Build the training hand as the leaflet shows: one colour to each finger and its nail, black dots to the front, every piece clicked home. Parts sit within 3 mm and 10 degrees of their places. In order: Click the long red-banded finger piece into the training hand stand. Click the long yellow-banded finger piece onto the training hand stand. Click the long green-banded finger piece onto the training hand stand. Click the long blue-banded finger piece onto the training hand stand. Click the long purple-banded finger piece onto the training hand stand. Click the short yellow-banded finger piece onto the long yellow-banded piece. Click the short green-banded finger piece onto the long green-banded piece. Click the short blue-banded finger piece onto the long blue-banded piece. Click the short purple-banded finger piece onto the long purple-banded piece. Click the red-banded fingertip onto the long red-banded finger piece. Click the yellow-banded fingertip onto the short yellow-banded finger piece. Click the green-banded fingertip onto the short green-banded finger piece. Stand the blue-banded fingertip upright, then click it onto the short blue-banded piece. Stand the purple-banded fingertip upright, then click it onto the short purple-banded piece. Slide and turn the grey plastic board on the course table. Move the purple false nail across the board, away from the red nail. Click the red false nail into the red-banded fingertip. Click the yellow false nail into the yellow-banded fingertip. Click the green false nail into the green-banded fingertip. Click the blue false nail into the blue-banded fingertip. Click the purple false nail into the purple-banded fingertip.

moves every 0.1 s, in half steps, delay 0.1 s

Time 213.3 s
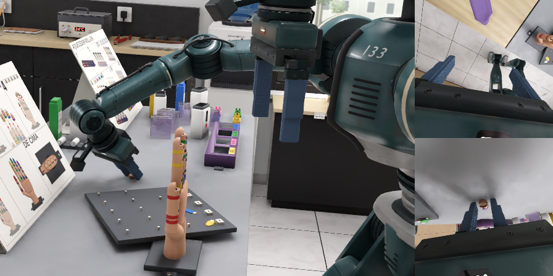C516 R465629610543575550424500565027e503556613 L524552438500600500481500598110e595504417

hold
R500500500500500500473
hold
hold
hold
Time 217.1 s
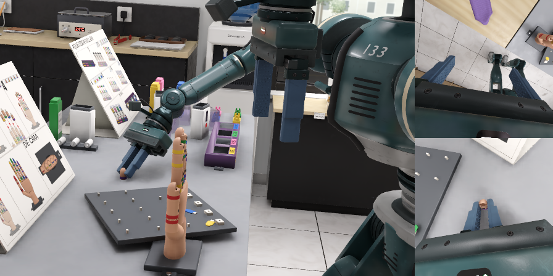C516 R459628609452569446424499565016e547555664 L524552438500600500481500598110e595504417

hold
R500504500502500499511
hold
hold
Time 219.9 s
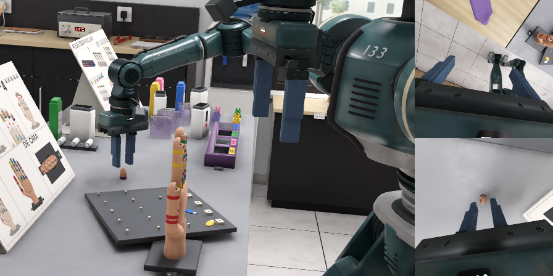C516 R458622609500600500427500432027e521548646 L524552438500600500481500598110e595504417

R503532501500508500500
R503538501
R500532500500504500500
R500518500
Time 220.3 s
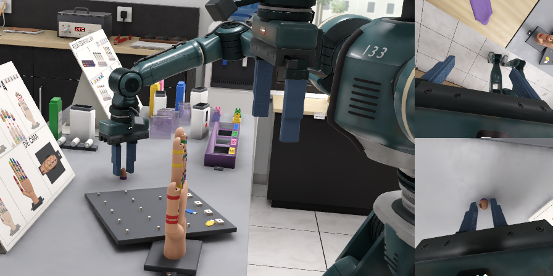C516 R459628609500600500424500435027e520550645 L523552438500600500481500598110e595504417

hold
hold
R500500500500500500474
hold
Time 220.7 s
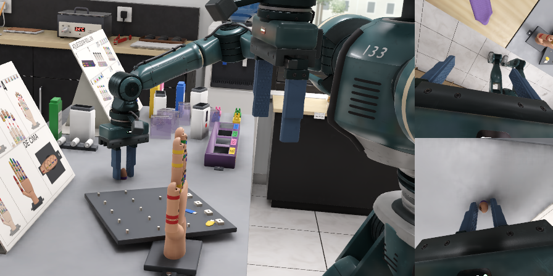C516 R459630609500600500424500435026e520551645 L524552438500600500481500598110e595504417

hold
hold
R502496499
R503474494
R506448481500502500500
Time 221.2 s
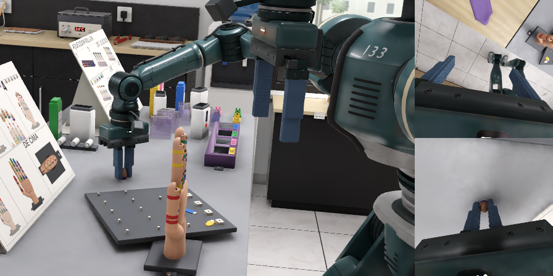C516 R459630609500600500424500435016e520551645 L524552438500600500481500598110e595504417

R517430452500508500500
R528422426500514500500e493468492
R534420408500520500500e486462483
R535422401500524500500e477466471
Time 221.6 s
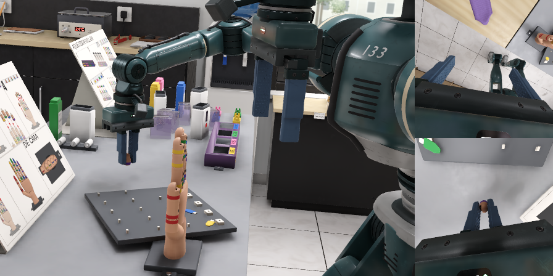C516 R462616599500600500420500440016e520546645 L524552438500600500481500598110e595504417

R537428397499528498500e474468464
R539428396499530498500e472464458
R539430396500532500500
R538432395500534500500
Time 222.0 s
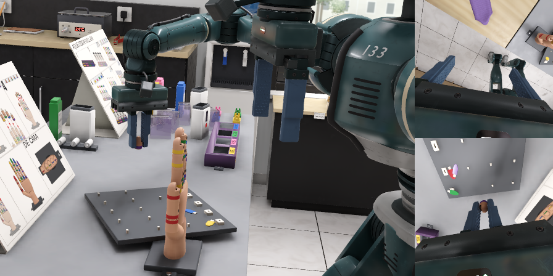C516 R472598575500600500409500459016e514536636 L524552438500600500481500598110e595504417

R539434392500534500500
R539436392500534500500e471458427
R541438391500532500500e475458420
R540440389499532498500e480458413
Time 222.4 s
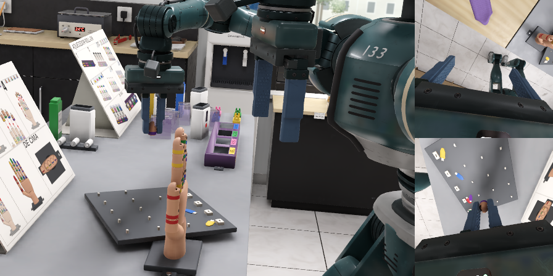C516 R480586555499600501402500480016e509530624 L523552438500600500481500598110e595504417

R541446388499530498500e484462408
R541450388500526500500e491462405
R540462394500520500500e496470406
R535478406498516501500e499480416
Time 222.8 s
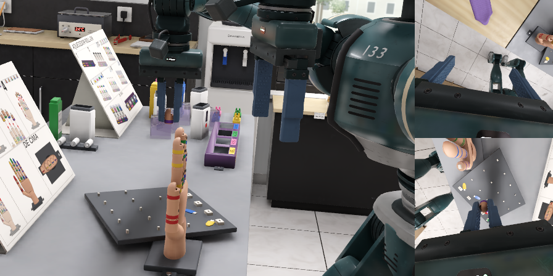C516 R490573529500600501400500504016e506520599 L524552438500600500481500598110e595504417

R524502432498510501500e500494441
R515520460
R505520484
R502508495
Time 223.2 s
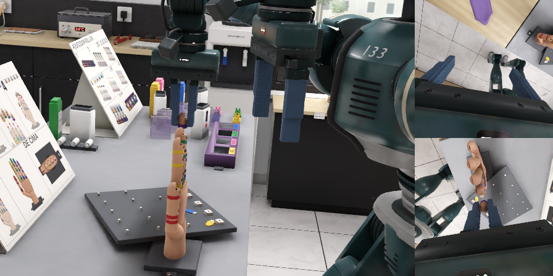C516 R495573516500600501400500510016e506520591 L524552438500600500481500598110e595504417

hold
hold
R499518503500502500500
R500534504
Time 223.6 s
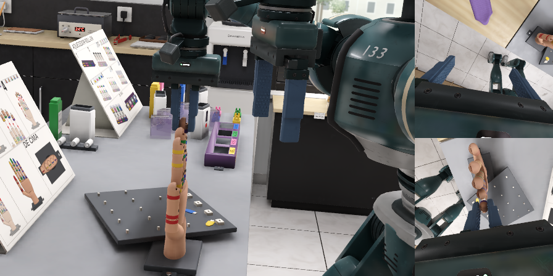C516 R495574516500600500400500509016e505520590 L524552438500600500481500598110e595504417

R500532504
R501520502
R500514500
R500512500
